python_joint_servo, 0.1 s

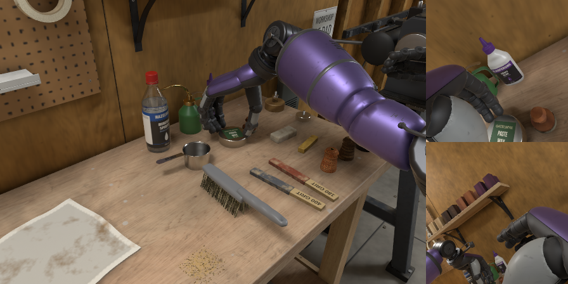R joints 16 13 -14 124 -137 38 -129, 743 -60 223, 29 94 -15, 91 -22 36, 168, tips 26 -18 216, 37 182 218, 7 183 219, -22 184 213, -49 181 180. L joints 78 11 -47 43 27 -72 36, 1123 296 50, 0 1 -100, -97 -24 0, 70, tips 26 -34 217, 37 -131 219, 7 -131 219, -22 -132 213, -48 -136 191. Torso joints 426. Camera 482 974 568, 63 -58 -53, -68 -73 0
right.servo_j([0.284, 0.232, -0.240, 2.172, -2.393, 0.661, -2.249])
right.gripper.move(0.168)
right.move_thumb(0.026, -0.018, 0.216)
right.move_index(0.037, 0.182, 0.218)
right.move_middle(0.007, 0.183, 0.219)
right.move_ring(-0.022, 0.184, 0.213)
right.move_little(-0.049, 0.181, 0.180)
left.servo_j([1.366, 0.187, -0.817, 0.746, 0.479, -1.262, 0.625])
left.gripper.move(0.070)
left.move_thumb(0.026, -0.034, 0.217)
left.move_index(0.037, -0.131, 0.219)
left.move_middle(0.007, -0.131, 0.219)
left.move_ring(-0.022, -0.132, 0.213)
left.move_little(-0.048, -0.136, 0.191)
torso.move(0.426)

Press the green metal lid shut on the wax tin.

right.servo_j([0.286, 0.232, -0.240, 2.169, -2.392, 0.661, -2.249])
left.servo_j([1.348, 0.189, -0.821, 0.751, 0.471, -1.247, 0.635])
left.gripper.move(0.074)
left.move_thumb(0.026, -0.031, 0.218)
left.move_middle(0.007, -0.131, 0.220)
left.move_ring(-0.022, -0.133, 0.213)
left.move_little(-0.048, -0.135, 0.191)
